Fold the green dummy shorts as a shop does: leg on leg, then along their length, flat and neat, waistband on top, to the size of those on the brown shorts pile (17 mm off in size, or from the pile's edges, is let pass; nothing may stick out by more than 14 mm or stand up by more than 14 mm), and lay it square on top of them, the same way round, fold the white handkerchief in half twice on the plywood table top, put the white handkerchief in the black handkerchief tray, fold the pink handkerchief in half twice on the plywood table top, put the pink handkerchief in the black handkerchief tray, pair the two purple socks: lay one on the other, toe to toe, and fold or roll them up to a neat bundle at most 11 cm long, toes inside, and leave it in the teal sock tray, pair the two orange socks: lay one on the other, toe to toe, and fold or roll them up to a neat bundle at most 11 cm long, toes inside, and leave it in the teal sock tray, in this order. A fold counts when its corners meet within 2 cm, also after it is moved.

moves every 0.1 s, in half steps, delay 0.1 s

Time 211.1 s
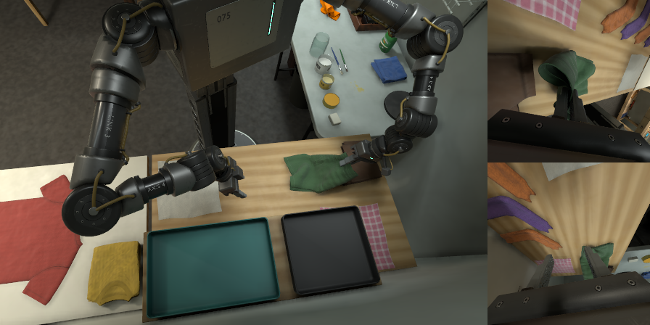C568 R506714313548587493490513599059e427633276 L603725341450587494413450497006e635627397

L540500488502494501500
L540500488502494500500
L539500490504494499500
L533498492504494499500
L526498495
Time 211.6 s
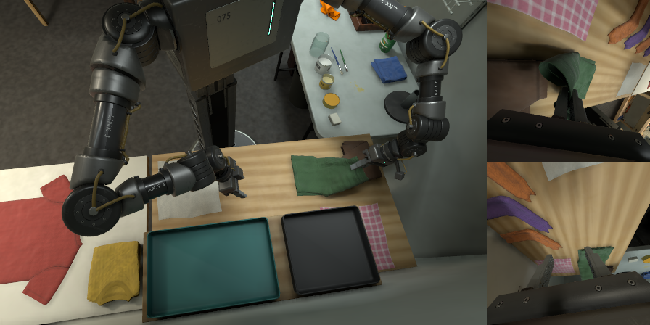C568 R506714313548587493490513599059e427633276 L613725338450587493414450491006e633627393

hold
L506500499
hold
hold
hold
